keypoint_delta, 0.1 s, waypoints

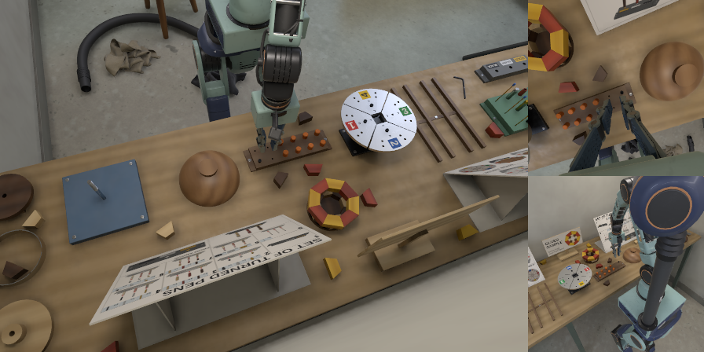R 69 730 466, 0 100 1, -97 0 -25, 20. Base. Camera 1662, 7 89 45, 100 -8 0

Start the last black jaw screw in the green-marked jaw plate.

R486540497498500500499500499 B500500500
